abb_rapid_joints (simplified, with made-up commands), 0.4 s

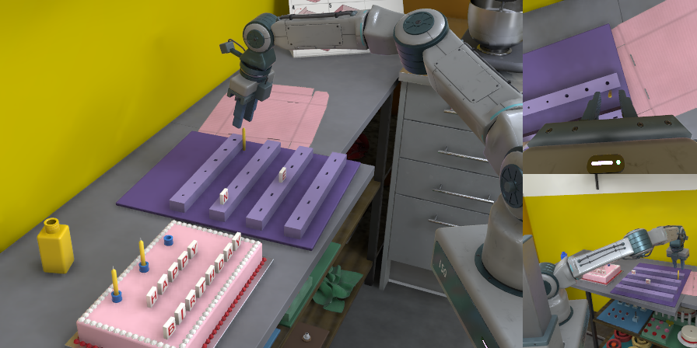R joints -98 -74 -116 55 -63 65 8, 454 -621 91, 19 -17 -97, -66 -75 0, 32. Torso joints 463. Base. Camera 599 847 804, -11 -86 -50, -99 13 0
MoveAbsJ [-97.6,-73.6,-116.3,55.1,-63.4,64.7,8.4], v10, fine, tool0;
g_MoveTo 32.4;
Set_torso [462.5];
Set_base [0.0,0.0,0.0];

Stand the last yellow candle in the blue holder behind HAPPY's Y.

MoveAbsJ [-97.7,-76.1,-117.6,55.9,-64.9,61.8,9.3], v100, fine, tool0;
